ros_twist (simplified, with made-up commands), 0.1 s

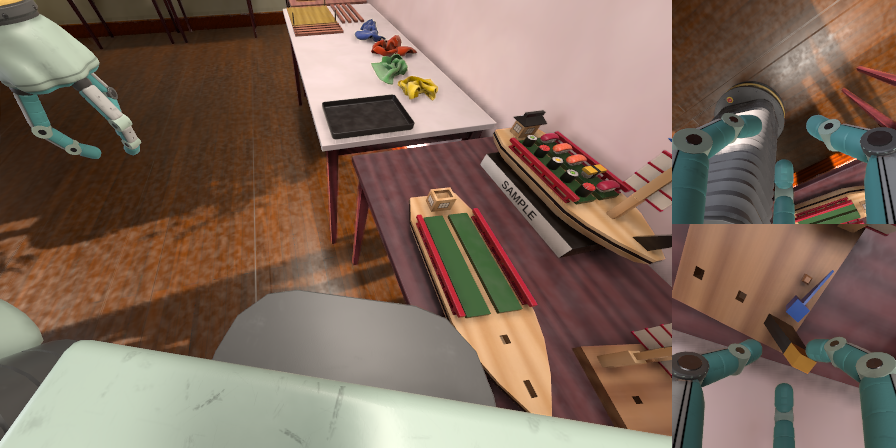R 288 -763 127, 0 0 -100, 98 18 0, 45, tips 0 -30 147, 26 15 146, -26 15 146. L 369 393 359, 0 -1 -100, 96 29 0, 46, tips 0 31 146, 26 -15 147, -27 -15 147. Base. Camera 96 9 586, 58 8 -81, 14 -99 0

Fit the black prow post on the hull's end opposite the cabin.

right_twist: {linear: {x: -0.007, y: -0.003, z: -0.067}, angular: {x: 0.00, y: 0.00, z: 0.00}}
right_gripper: {position: 0.045}
right_thumb: {thumb_x: 0.000, thumb_y: 0.000, thumb_z: 0.000}
right_index: {index_x: 0.000, index_y: 0.000, index_z: 0.000}
right_middle: {middle_x: 0.000, middle_y: 0.000, middle_z: 0.000}
left_twist: {linear: {x: 0.000, y: 0.000, z: 0.000}, angular: {x: 0.00, y: 0.00, z: 0.00}}
left_gripper: {position: 0.046}
left_thumb: {thumb_x: 0.000, thumb_y: 0.000, thumb_z: 0.000}
left_index: {index_x: 0.000, index_y: 0.000, index_z: 0.000}
left_middle: {middle_x: 0.000, middle_y: 0.000, middle_z: 0.000}
cmd_vel: {linear: {x: 0.000, y: 0.000}, angular: {z: 0.00}}
